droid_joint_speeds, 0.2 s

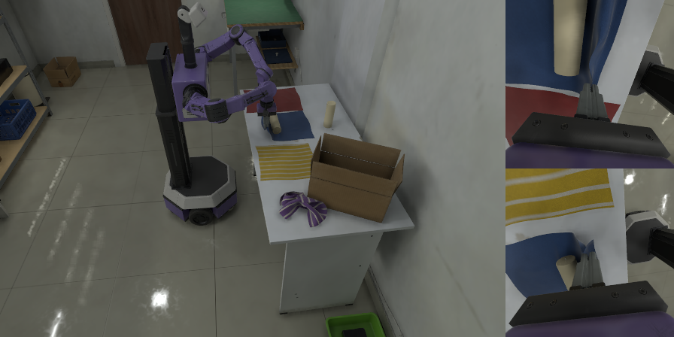R joints 140 62 45 121 80 97 109, 427 -261 77, 0 0 -100, -100 0 0, 2. L joints 122 2 66 89 101 83 -40, 436 -79 67, 0 -3 -100, -100 0 0, 2. Torso joints 559. Base. Camera 240 -1696 1102, 6 73 -68, 100 -9 -1

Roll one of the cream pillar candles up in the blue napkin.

[-0.12, -0.18, 0.06, -0.27, 0.09, -0.05, -0.10, 0.94, -0.05, 0.01, -0.01, -0.14, 0.00, 0.01, -0.12, 1.00, 0.000, 0.000, 0.000, 0.00]
